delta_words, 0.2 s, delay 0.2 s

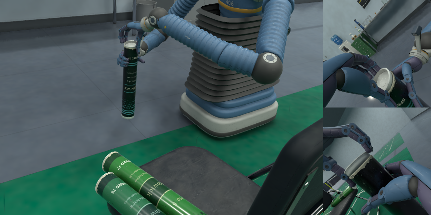R -87 582 1437, 38 -1 -92, -92 -4 -38, 63, tips 10 6 145, 22 85 142, 6 82 142, -10 87 137. L -105 512 1446, -25 94 21, 73 33 -60, 78, tips 15 3 143, 23 -90 142, 6 -89 142, -10 -86 138. Camera 1080, 3 50 86, 100 -7 0

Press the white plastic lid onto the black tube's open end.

R right 0 tipaway 0 close 14t501518501i500483498m500494499r500494499 L left 1 down 2 near 1 tipnear 3 tipleft 2 close 15t500494502i499506500m500502500r500500500
